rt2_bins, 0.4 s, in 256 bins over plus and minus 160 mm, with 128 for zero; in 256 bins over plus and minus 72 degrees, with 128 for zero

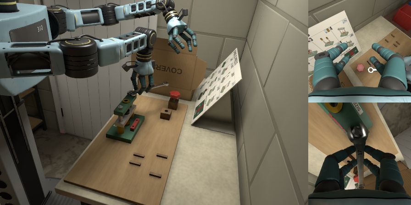R 467 137 1005, -1 0 -100, -64 77 1, 14, tips 19 -15 130, 19 16 131, -19 15 131, -19 -12 130. L 633 238 1173, 49 -59 -64, -77 -64 0, 53, tips 19 35 131, 19 -34 131, -19 -34 131, -19 34 131. Base. Camera 563 -669 1443, -4 85 -52, 99 9 7

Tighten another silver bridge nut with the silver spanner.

0 126 131 128 128 128 138 255 128 128 128 128 128 128 128 128 128 128 128 129 128 128 128 128 128 128 133 128 128 128 128 128 128 128 128 128 128 128 128 128 128 128
